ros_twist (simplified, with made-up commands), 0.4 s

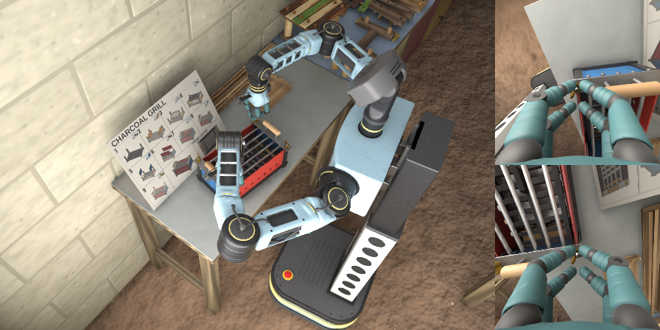R 449 -101 958, 0 0 -100, 88 -48 0, 3, tips 19 -10 131, 19 9 131, -19 10 131, -19 -9 131. L 389 205 958, 0 0 -100, 89 -46 0, 3, tips 19 10 131, 19 -9 131, -19 -9 131, -19 9 131. Base. Camera 27 850 2157, 24 -51 -83, -89 -46 3

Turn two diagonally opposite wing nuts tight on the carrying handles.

right_twist: {linear: {x: 0.000, y: 0.000, z: -0.036}, angular: {x: 0.00, y: 0.00, z: 0.07}}
right_gripper: {position: 0.003}
right_thumb: {thumb_x: 0.000, thumb_y: 0.000, thumb_z: 0.000}
right_index: {index_x: 0.000, index_y: 0.000, index_z: 0.000}
right_middle: {middle_x: 0.000, middle_y: 0.000, middle_z: 0.000}
right_ring: {ring_x: 0.000, ring_y: 0.000, ring_z: 0.000}
left_twist: {linear: {x: 0.000, y: 0.001, z: -0.037}, angular: {x: 0.00, y: 0.00, z: 0.08}}
left_gripper: {position: 0.003}
left_thumb: {thumb_x: 0.000, thumb_y: 0.000, thumb_z: 0.000}
left_index: {index_x: 0.000, index_y: 0.000, index_z: 0.000}
left_middle: {middle_x: 0.000, middle_y: 0.000, middle_z: 0.000}
left_ring: {ring_x: 0.000, ring_y: 0.000, ring_z: 0.000}
cmd_vel: {linear: {x: 0.000, y: 0.000}, angular: {z: 0.000}}
